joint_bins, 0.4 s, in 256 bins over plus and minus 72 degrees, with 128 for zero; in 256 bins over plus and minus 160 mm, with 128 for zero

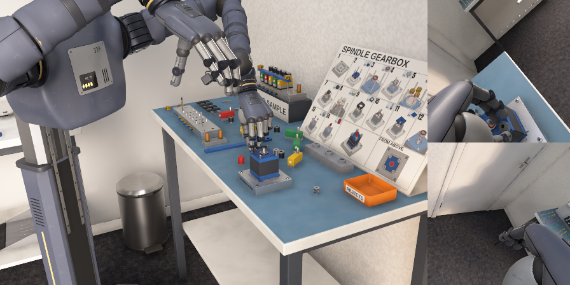R joints 100 43 -68 103 -108 97 -126, 559 -183 384, 0 0 -100, 100 0 0, 96, tips 15 -12 123, 21 106 124, 4 106 125, -13 107 122, -28 104 102. L joints 113 59 -133 123 65 -32 35, 465 190 113, -1 1 -100, -76 65 1, 18, tips 15 -31 124, 24 -63 125, 7 -63 126, -10 -41 64, -22 -40 58. Torso joints 744. Base. Camera 939 -806 575, -47 80 -38, 87 49 -5

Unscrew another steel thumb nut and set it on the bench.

128 128 128 128 128 128 128 255 128 128 128 128 128 128 128 128 128 128 128 128 128 128 128 119 130 140 113 195 125 29 48 128 128 128 128 129 128 128 128 128 128 128 129 128 129 130 127 128 128 128
